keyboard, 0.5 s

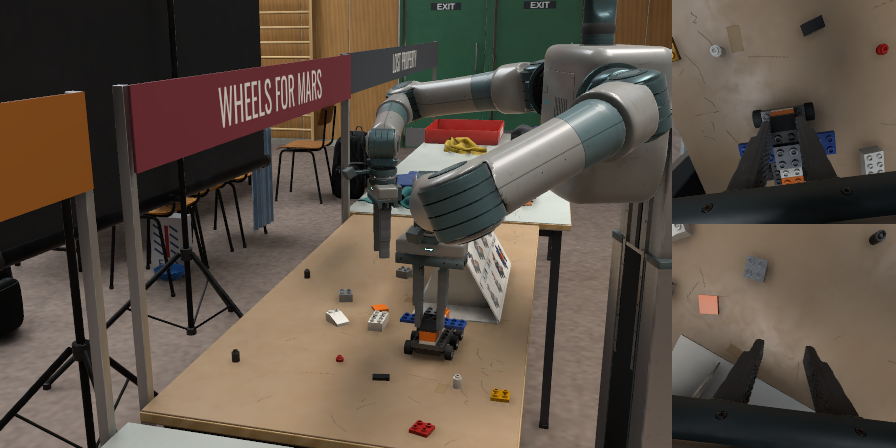R 106 522 1717, 0 100 0, -15 0 99, 51. L 175 549 1329, 0 100 0, -94 0 35, 31. Base. Camera 623, 0 26 97, 100 1 0

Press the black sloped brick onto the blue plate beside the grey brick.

R> a1 L> a1 r9 z11
